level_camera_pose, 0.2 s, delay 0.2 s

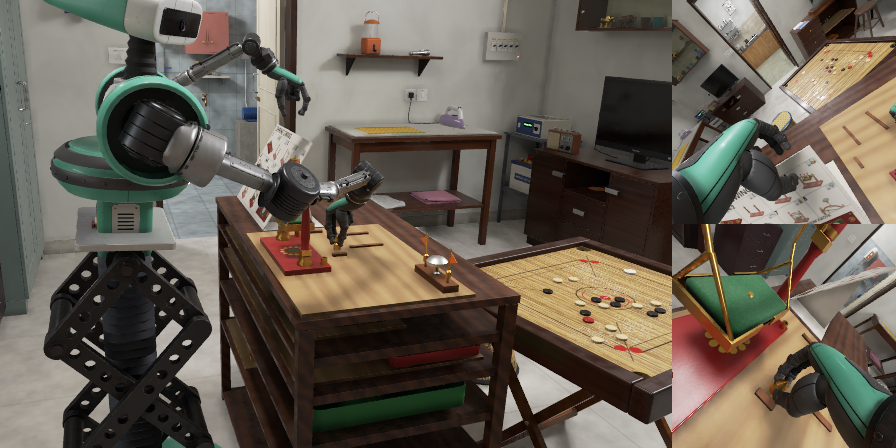R 21 516 1580, 0 100 1, -56 0 83, 9, tips 15 34 124, 24 58 126, 6 57 125, -10 41 57, -21 40 52. L -120 207 1839, 7 100 2, -93 8 -35, 36, tips 15 -21 124, 24 -73 126, 7 -72 125, -10 -40 66, -21 -39 60. Base. Camera 563, 1 29 96, 100 -3 0
R505629645500600501444500583009t500500500i500500500m500500500r500500500l500500500 L470552710507600502407508465036t500500500i500500500m500500500r500500500l500500500 B500500500

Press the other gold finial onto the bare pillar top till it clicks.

R505625645500600500444500583000t501515495i498492497m500493497r499502499l500501499 Lt500501500l501500499
